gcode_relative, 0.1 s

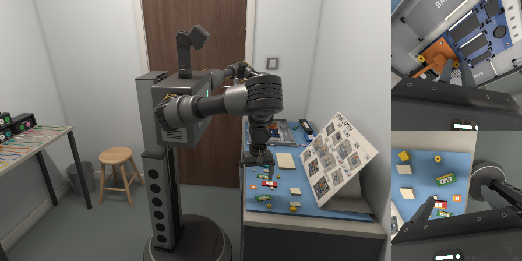R 397 -187 904, 0 0 -100, -93 -36 0, 110. L 435 512 865, 0 0 -100, -67 -74 0, 22. Base. Camera 414 -1078 1509, -26 88 -40, 96 27 -4

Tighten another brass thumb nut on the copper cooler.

T2 G91 G1 X0.0 Y0.0 Z0.0 A-0.1 B0.1 C11.8 S22.0
